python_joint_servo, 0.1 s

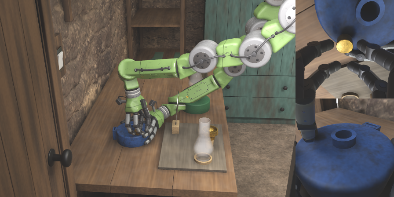R joints -5 16 6 36 120 -50 -21, 634 16 30, 67 71 -21, 73 -68 0, 126, tips 18 -76 145, 18 74 146, -18 73 147, -18 -74 146. L joints -14 42 22 17 142 111 -137, 597 76 76, -17 8 -98, -44 -90 0, 32, tips 19 24 146, 18 -23 146, -18 -13 146, -18 12 146. Torso joints 812. Base. Camera 381 1345 825, 13 -89 -43, -99 -13 -3
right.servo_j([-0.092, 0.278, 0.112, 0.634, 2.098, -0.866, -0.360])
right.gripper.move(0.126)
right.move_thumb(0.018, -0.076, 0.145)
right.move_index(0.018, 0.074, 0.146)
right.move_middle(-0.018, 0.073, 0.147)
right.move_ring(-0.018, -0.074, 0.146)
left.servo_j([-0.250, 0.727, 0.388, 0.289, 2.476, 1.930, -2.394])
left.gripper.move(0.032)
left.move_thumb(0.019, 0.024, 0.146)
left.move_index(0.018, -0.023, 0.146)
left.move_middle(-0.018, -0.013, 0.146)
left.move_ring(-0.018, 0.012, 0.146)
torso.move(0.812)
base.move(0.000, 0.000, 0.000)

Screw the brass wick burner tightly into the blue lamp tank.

right.servo_j([-0.092, 0.279, 0.108, 0.633, 2.103, -0.869, -0.367])
right.gripper.move(0.119)
right.move_thumb(0.018, -0.054, 0.150)
right.move_index(0.019, 0.032, 0.153)
right.move_middle(-0.017, 0.036, 0.153)
right.move_ring(-0.017, -0.030, 0.152)
left.servo_j([-0.250, 0.729, 0.386, 0.288, 2.476, 1.929, -2.394])
left.gripper.move(0.038)
left.move_thumb(0.018, 0.026, 0.146)
left.move_index(0.018, -0.026, 0.147)
left.move_middle(-0.018, -0.025, 0.147)
left.move_ring(-0.018, 0.024, 0.147)
